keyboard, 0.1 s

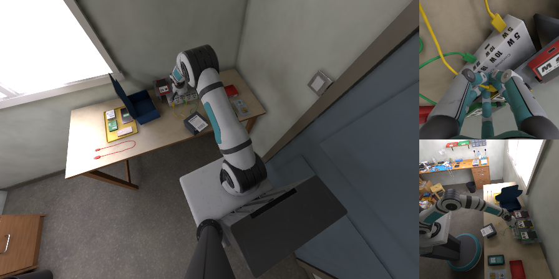R -210 753 781, -13 89 44, -13 -45 88, 11, tips 0 -12 145, 9 -5 144, 8 6 144, -15 10 143, -8 -3 143. Base. Camera 1692, 0 89 46, 100 0 0

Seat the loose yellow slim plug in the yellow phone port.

> l1 x10
